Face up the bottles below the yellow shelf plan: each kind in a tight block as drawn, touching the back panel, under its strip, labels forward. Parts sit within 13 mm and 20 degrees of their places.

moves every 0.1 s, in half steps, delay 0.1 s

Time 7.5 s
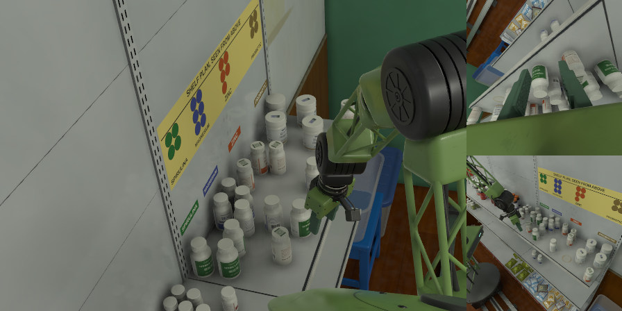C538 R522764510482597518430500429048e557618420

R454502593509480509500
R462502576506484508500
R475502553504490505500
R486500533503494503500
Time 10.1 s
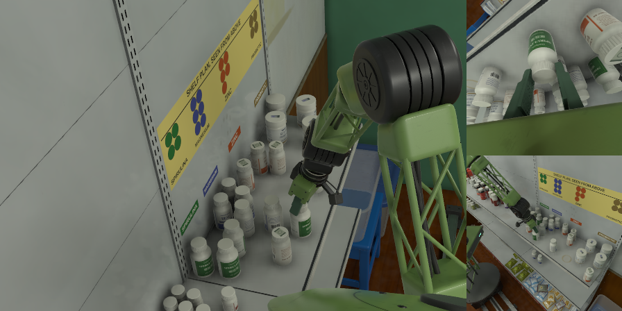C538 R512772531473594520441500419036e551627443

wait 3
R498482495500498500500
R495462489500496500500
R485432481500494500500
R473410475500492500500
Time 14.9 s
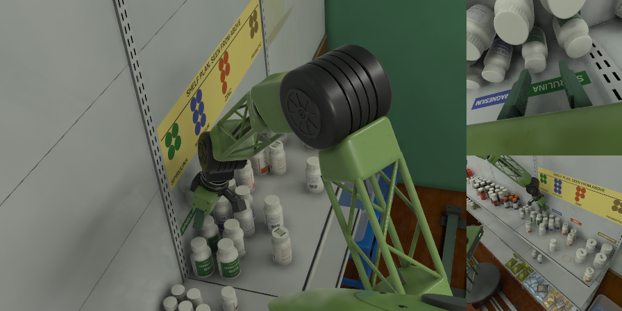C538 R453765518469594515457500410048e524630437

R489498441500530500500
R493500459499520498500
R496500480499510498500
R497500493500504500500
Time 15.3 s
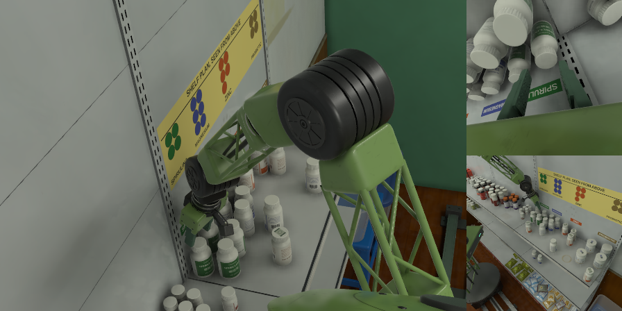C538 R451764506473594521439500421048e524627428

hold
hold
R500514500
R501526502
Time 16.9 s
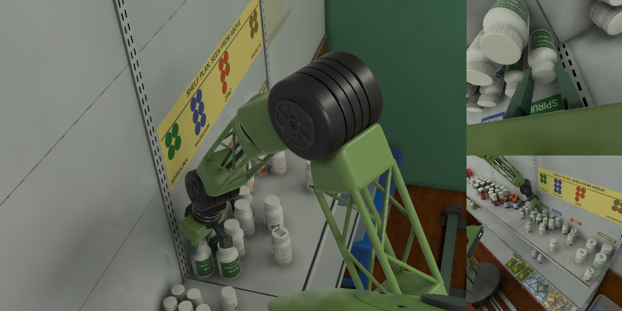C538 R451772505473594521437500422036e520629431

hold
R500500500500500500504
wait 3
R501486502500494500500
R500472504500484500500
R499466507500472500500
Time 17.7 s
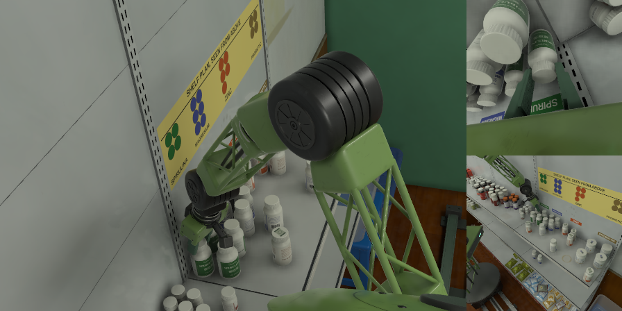C538 R451771506473594521439500421036e521628431

R499470512500462500500
R499482513500454500500
R501492513500454500500
R498502510500464500500
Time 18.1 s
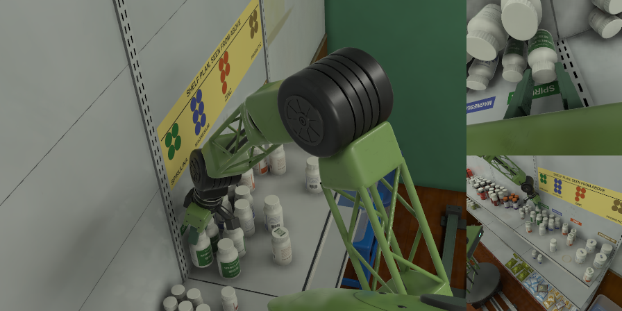C538 R451765507469594513461500408036e524628432

R498504505500478500500
R500502504500490500500
R501500502500496500500
hold
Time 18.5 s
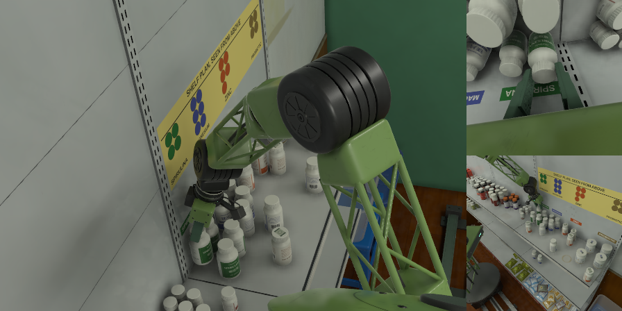C538 R450765509467594507479500402036e524629435

hold
hold
R502504499500506500500
R504508500500510500500
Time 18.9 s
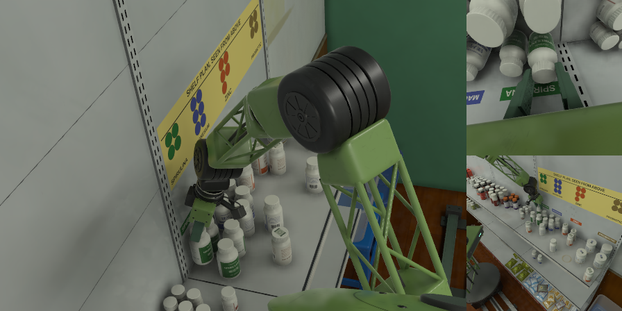C538 R451765509467594507479500402036e524629435

R504512500500508500500
R503514501
R498518501
R497518503
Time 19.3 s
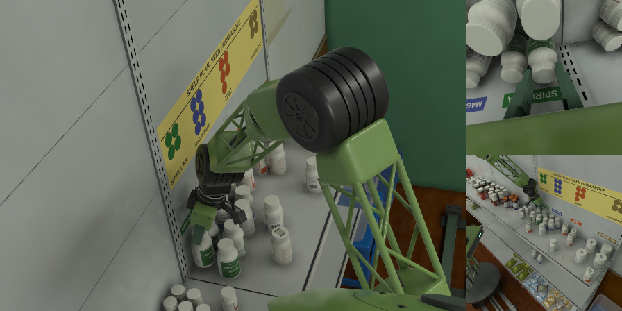C538 R451768509467594508475500403036e523630436

R497516503
R499510503
R498506501
R498504501500500500510
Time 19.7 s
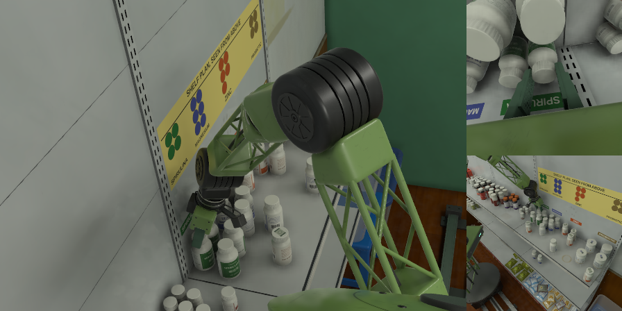C538 R451771510467594508475500403036e522631438

R500502500500500500506
hold
hold
hold
hold
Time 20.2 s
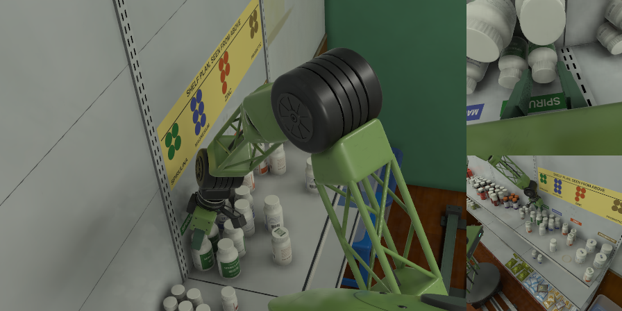C538 R451771510467594509475500403042e521631438

R502484499
R505468498500504500500
R521464488500512500500
R538472481500522500500
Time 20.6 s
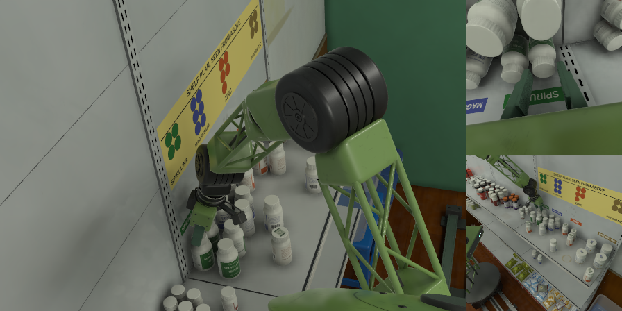C538 R452767509467594509473500404042e523630436

R556484473500532500500
R565494469500536500506
R554500474500530500500
R535500485500520500500
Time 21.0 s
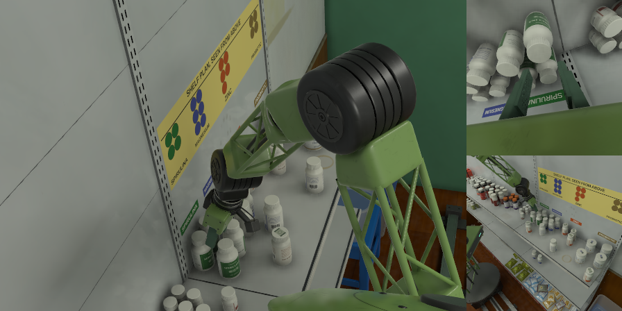C538 R463764504470594516452500412047e530625428

R515502493500510500500
R505500498
hold
hold
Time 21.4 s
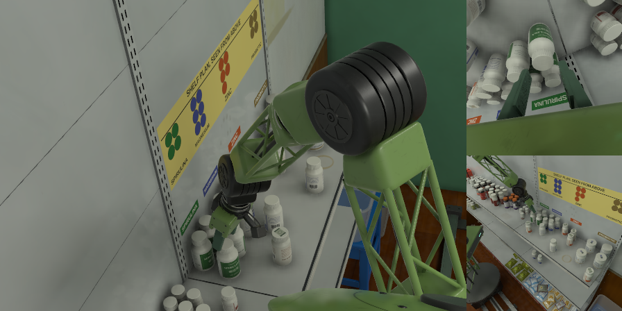C538 R467764502471594519446500416048e533623425

R500514500
R500526500
R499532503
R501528502
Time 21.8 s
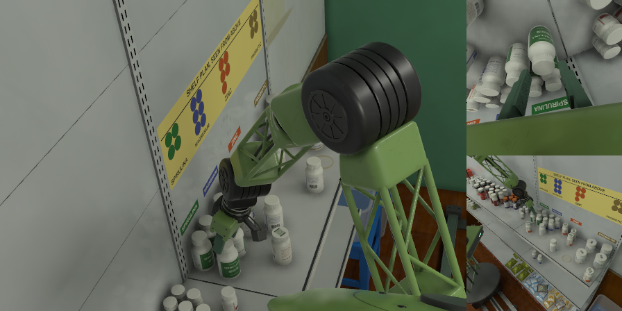C538 R466768502471594518446500416048e532624426

R500520500
R500510500
hold
hold
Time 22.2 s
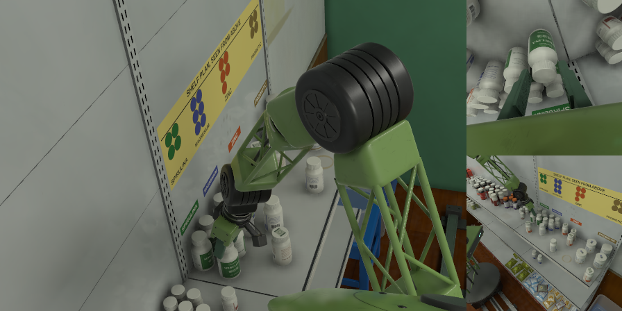C538 R467772502471594518446500416048e530625429

R500500500500500500482
hold
hold
hold
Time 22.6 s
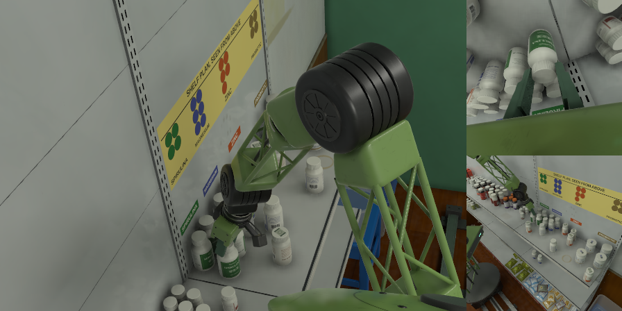C538 R467772502471594518446500416036e530625429

hold
R499500498500500500492
hold
R500500500
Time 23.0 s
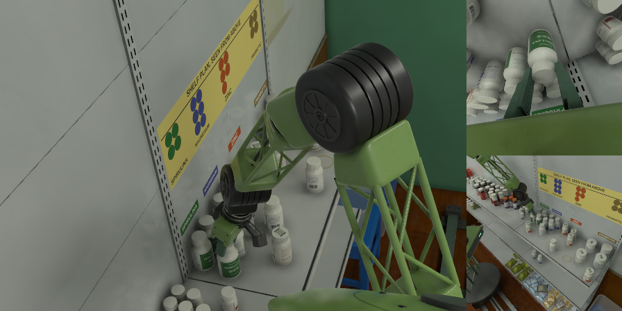C538 R466772502471594519446500416036e530625429

hold
R500498500
R500486500500494500500
R498472501500486500500
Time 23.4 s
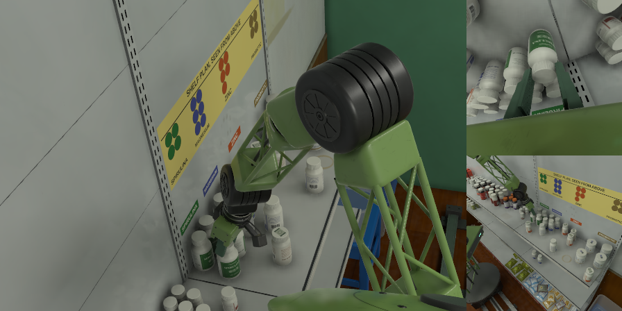C538 R466771502471594518446500416036e530625429

R496466502500472500500
R493470503500458500500
R491482504500450500500
R490494502500444500500
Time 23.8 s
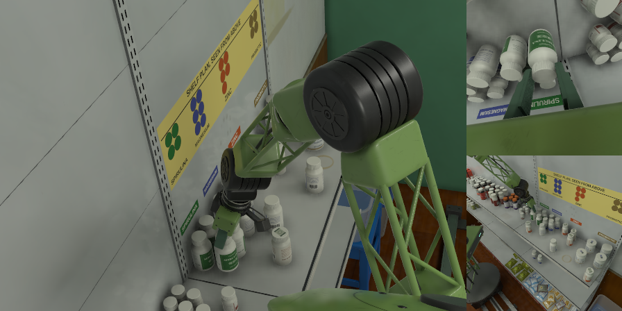C538 R466765503468594511468500405036e533624428

R492500501500446500500
R495500504500454500500
R496500502500466500500
R496504502500478500500
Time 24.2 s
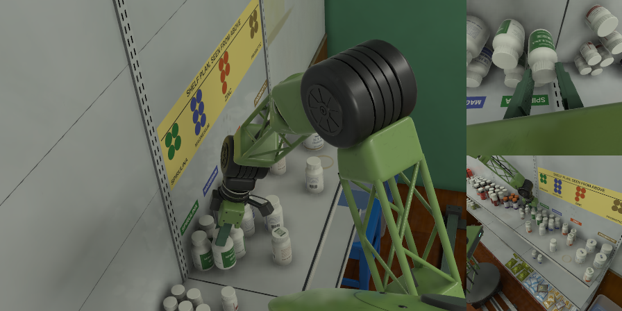C538 R464765503466594499504500400036e532626432

R498504501
hold
hold
R500510500
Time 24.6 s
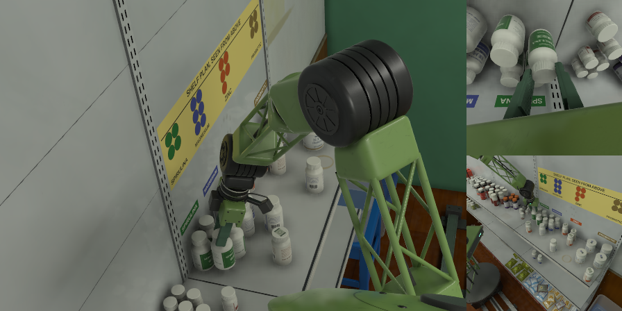C538 R464765503466594496511500401036e531627434

R500522500
R498526501
R497522503
R498516505
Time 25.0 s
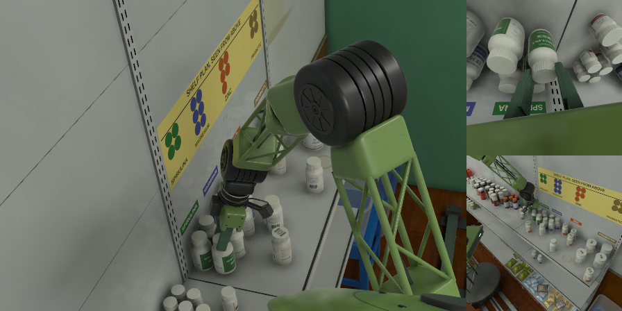C538 R464769503466594496511500401036e530628436

R499512503
R500506500
R500502500500500500510
R501502502500500500508
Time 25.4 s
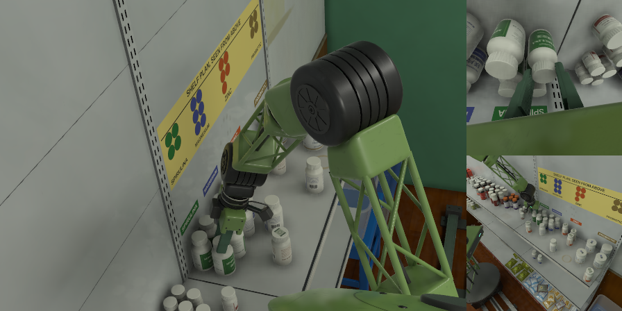C538 R463772504466594497511500401036e529629438

hold
R500500500
hold
hold
hold
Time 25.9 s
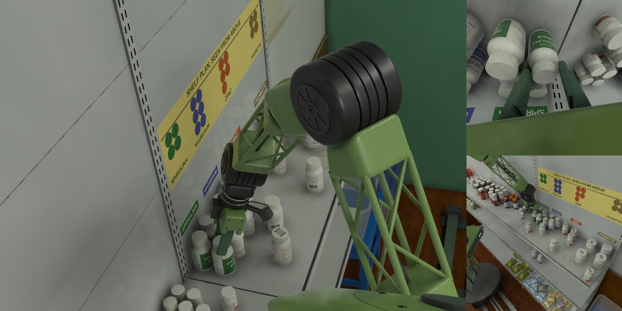C538 R463772504466594497511500401046e528629439

hold
hold
R500488500
R500476500
R502468504499498498500
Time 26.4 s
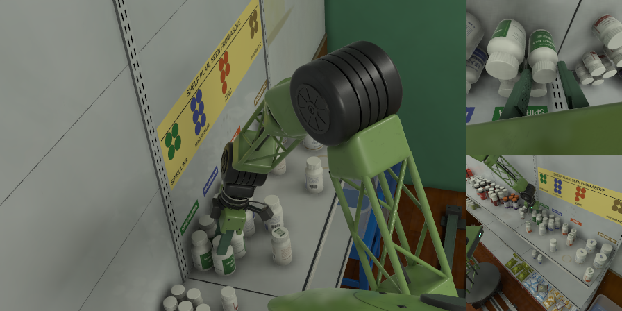C538 R463771504466594496511500401044e529629438

R504470509500496496504
R512480523500492491500
R522492534503488488500
R527502547503484483500
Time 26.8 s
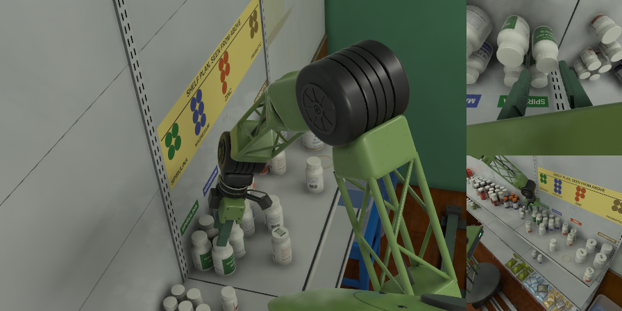C538 R465765506469595496514500401048e530628436

R528500549503484481500
R522500539502488486500
R512500523502492490500
R506500508502496495500
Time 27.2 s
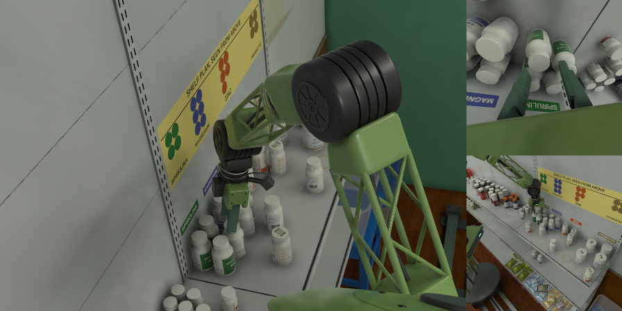C538 R470765516481598495524500403048e529630442

R502502504
hold
hold
R500512500
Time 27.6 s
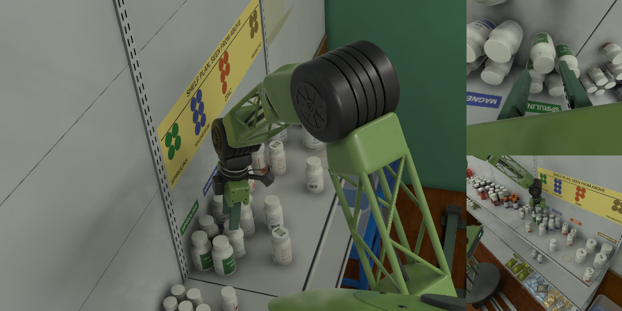C538 R471765517483598495526500403048e529631442

R500522500
R500528500
R499526498
R500518500
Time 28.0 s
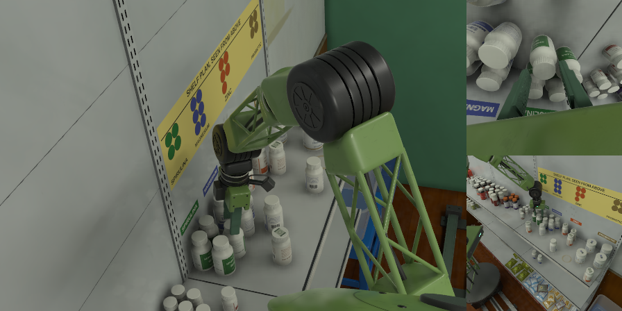C538 R471770517483599495526500403048e527632444

R500510500
R500504500
hold
R500500500500498500482
